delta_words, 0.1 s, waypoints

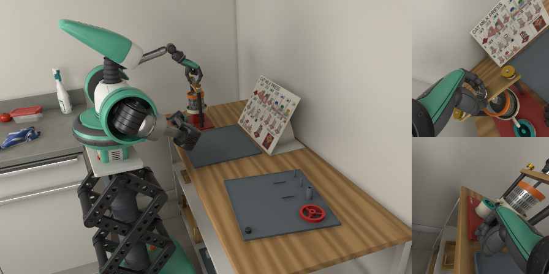R -222 793 1711, -8 93 35, 8 -35 93, 0, tips 21 44 80, 18 42 122, 6 44 74, -10 40 66, -23 39 60. L -112 560 1840, 0 100 0, -99 0 -15, 21, tips 15 -28 124, 24 -65 125, 5 -64 125, -9 -40 58, -21 -40 53. Base. Camera 816, -4 44 90, 100 8 0

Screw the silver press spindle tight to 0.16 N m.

R right 3 down 15 near 2 tipnear 1 cw 1t500500500i500498499m500500500r500500500l500500500 L right 1 down 1 away 2 cw 21 close 14t503471489i498515496m500511496r500500500l500499498 B500500500
